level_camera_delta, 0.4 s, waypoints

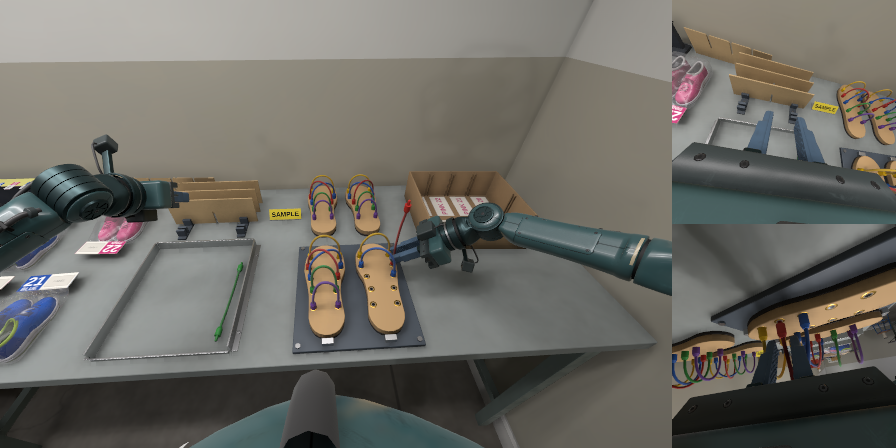R 144 468 425, -75 64 17, -22 0 -98, 18. L -344 324 455, 2 60 80, 100 -5 2, 31. Base. Camera 540, 0 66 75, 100 0 0

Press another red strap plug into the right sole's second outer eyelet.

R499498501500500500482 L500500500 B500500500
